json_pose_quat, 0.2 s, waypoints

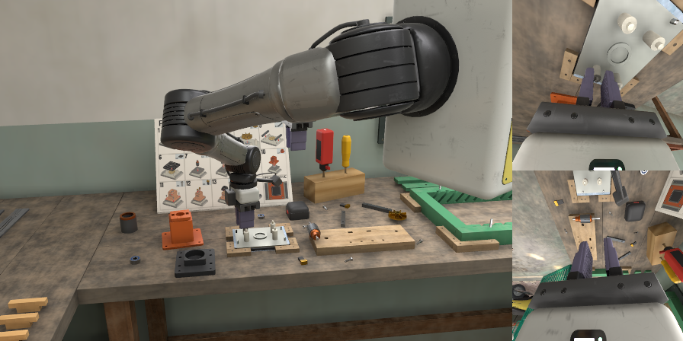R 499 -18 259, 0 1 -100, 94 -35 0, 22. L 568 98 52, 0 0 -100, -97 24 0, 16. Base. Camera -354 673 564, 79 -53 -32, -56 -83 -2
{"right": {"position": [0.499, -0.018, 0.259], "rotation": [0.003, -0.820, -0.572, -0.002], "gripper": 0.022}, "left": {"position": [0.568, 0.098, 0.052], "rotation": [0.000, 0.616, -0.787, -0.002], "gripper": 0.016}, "base": [0.000, 0.000, 0.000]}

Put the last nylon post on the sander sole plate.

{"right": {"position": [0.499, -0.020, 0.258]}, "left": {"rotation": [0.001, 0.617, -0.787, -0.003], "gripper": 0.015}}
